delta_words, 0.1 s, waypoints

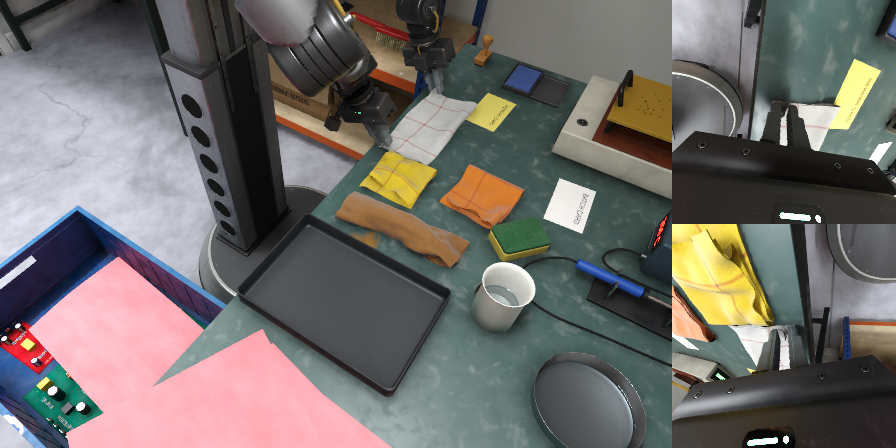R 106 717 792, 45 89 -2, -76 39 53, 13. L 247 716 979, 33 94 -8, 78 -32 -54, 10. Base. Camera 741, 0 79 61, 100 0 0

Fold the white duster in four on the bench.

R right 3 up 2 near 2 tipaway 0 open 7 L right 3 up 1 near 2 tipaway 0 open 10 B500500500
